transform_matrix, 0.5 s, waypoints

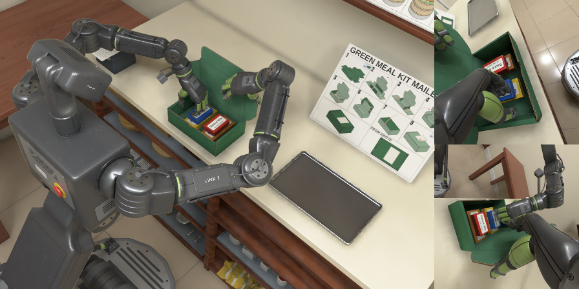R 568 -116 1031, 35 23 -91, -55 84 0, 96, tips 15 -10 124, 21 104 125, 4 104 125, -13 105 122, -28 103 103. L 490 53 919, -6 23 -97, -23 94 24, 32, tips 15 -22 124, 21 -68 125, 4 -71 125, -12 -72 122, -27 -74 109. Base. Camera -323 -769 2084, 50 42 -76, 68 -73 5
right matrix: -0.760 -0.546 0.353 0.568 -0.497 0.838 0.227 -0.116 -0.420 -0.003 -0.908 1.031; gripper: 0.096; thumb: 0.015 -0.010 0.124; index: 0.021 0.104 0.125; middle: 0.004 0.104 0.125; ring: -0.013 0.105 0.122; little: -0.028 0.103 0.103
left matrix: -0.971 -0.234 -0.058 0.490 -0.241 0.943 0.228 0.053 0.002 0.236 -0.972 0.919; gripper: 0.032; thumb: 0.015 -0.022 0.124; index: 0.021 -0.068 0.125; middle: 0.004 -0.071 0.125; ring: -0.012 -0.072 0.122; little: -0.027 -0.074 0.109
base: 0.000 0.000 0.000

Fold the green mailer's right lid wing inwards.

right matrix: -0.838 -0.385 0.386 0.561 -0.350 0.923 0.159 -0.116 -0.418 -0.002 -0.909 1.028; gripper: 0.088; thumb: 0.015 -0.009 0.123; index: 0.021 0.092 0.125; middle: 0.004 0.096 0.125; ring: -0.012 0.092 0.122; little: -0.028 0.097 0.106
left matrix: -0.971 -0.232 -0.062 0.489 -0.240 0.941 0.239 0.055 0.003 0.247 -0.969 0.914; gripper: 0.039; index: 0.021 -0.078 0.127; middle: 0.004 -0.073 0.126; ring: -0.013 -0.073 0.122
